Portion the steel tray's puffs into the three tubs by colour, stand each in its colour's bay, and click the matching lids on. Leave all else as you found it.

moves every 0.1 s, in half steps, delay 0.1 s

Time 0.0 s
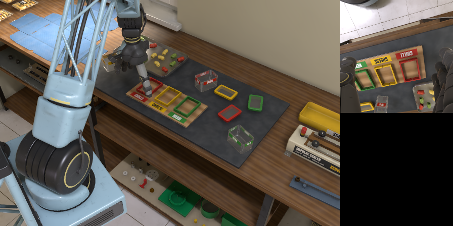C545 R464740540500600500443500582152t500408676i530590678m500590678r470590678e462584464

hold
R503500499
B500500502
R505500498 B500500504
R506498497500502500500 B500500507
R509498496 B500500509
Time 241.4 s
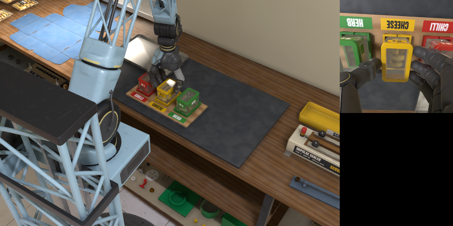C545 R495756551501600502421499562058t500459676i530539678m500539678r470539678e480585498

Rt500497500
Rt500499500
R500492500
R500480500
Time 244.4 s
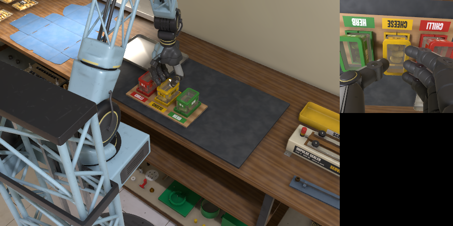C545 R495751552500600501421500562027t500474675i530524678m500524678r470524678e479583495

R501526498r500501500
R500526500t500501500r500499500
R500524500t500504500i500498500m500498500r500498500
R501512498t500507499i500497500m500497500r500497500
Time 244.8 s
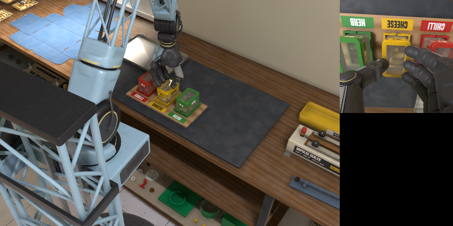C545 R495753552500600501421500561027t500473675i530524677m500523677r470523677e479583497

R501500498
R501492498
R500486500
R500486500t500495502i500503501m500503501r500503501
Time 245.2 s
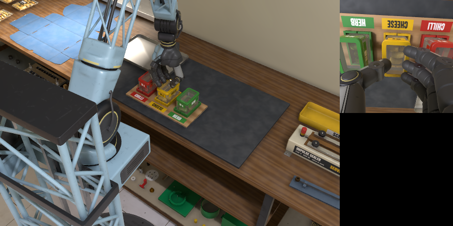C545 R495752552500600500421500562019t500479674i530521677m500521677r470521677e479583496

R500494500
hold
hold
R500492500t500498500i500501500m500501500r500502500
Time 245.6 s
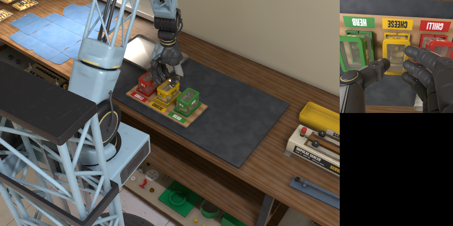C545 R495750552500600500421500562025t500475676i530524678m500523678r470523678e479582495

R500484500t500495500i500504500m500505500r500505500
R500474500t500492500i500508500m500508500r500508500
R498468499t500489500i500510500m500511500r500510500
R497460496t500488500i500512500m500511500r500511500
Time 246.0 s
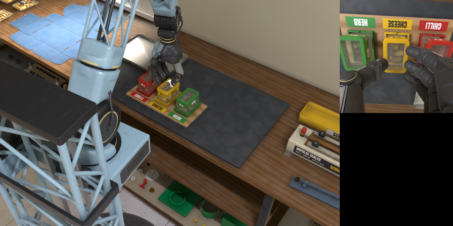C545 R495748552500600501421500562031t500472676i530526678m500526678r470526678e478580493

R498456495t500488500i500512500m500512500r500512500
R498454495499500502500t500488500i500512500m500512500r500512500
R498454492t500488500i500512500m500512500r500512500e478478468
R496454491t500487500i500512500m500512500r500512500e477478467
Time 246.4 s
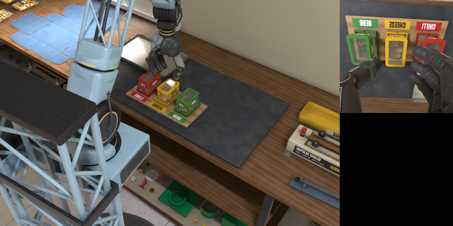C545 R495740551500600501421500561056t500459676i530539678m500539678r470539678e475576486

R494454490t500488500i500511500m500511500r500511500
R495454488
R496456486
R493458487
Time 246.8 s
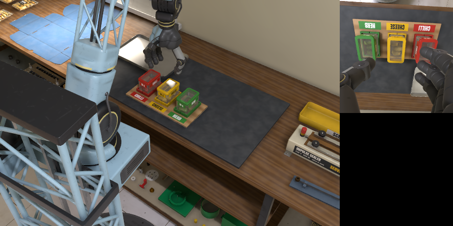C545 R494729549500600500421499561086t500445676i530554678m500554678r470553678e471571478

R495462488
R497468489
R496474491
R498482492
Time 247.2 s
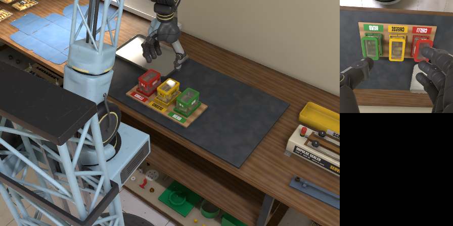C545 R493721546500600501421499561089t500443676i530555678m500555678r470555678e467568471

R498488495
hold
hold
hold
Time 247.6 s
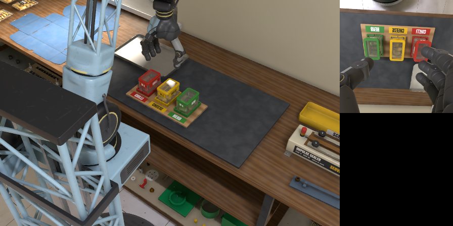C545 R492718545500600500421499561089t500443676i530555678m500555678r470555678e465566469

hold
hold
hold
hold
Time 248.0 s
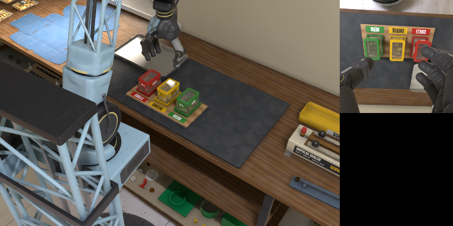C545 R492718545500600500421500561089t500443676i530555678m500555678r470555678e465566469

hold
hold
hold
hold
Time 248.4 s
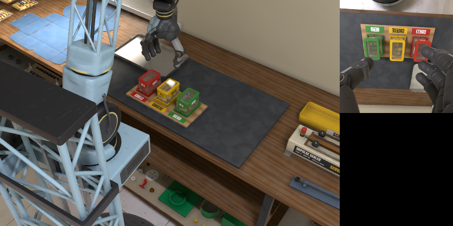C545 R492718545500600500421500561089t500443676i530555678m500555678r470555678e465566469

done
